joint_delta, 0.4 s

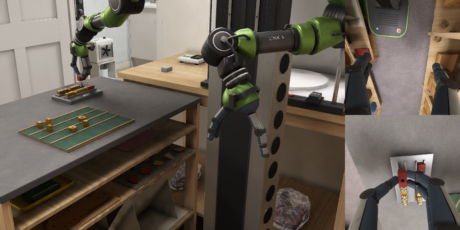R joints 100 25 50 19 -39 151, 1 -797 88, 1 1 -100, -14 99 1, 13, tips 0 -15 144, 12 15 146, -12 14 146. L joints -35 -32 118 -34 -109 -60, 223 189 139, 0 0 -100, 0 100 0, 126, tips 0 75 145, 12 -74 147, -12 -74 147. Torso joints 838. Base. Camera 955 643 533, -69 -63 -36, -68 74 0

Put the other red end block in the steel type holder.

R500504486500512499487t500513494i500490496m500489495 L499500500500499501500 B500500500
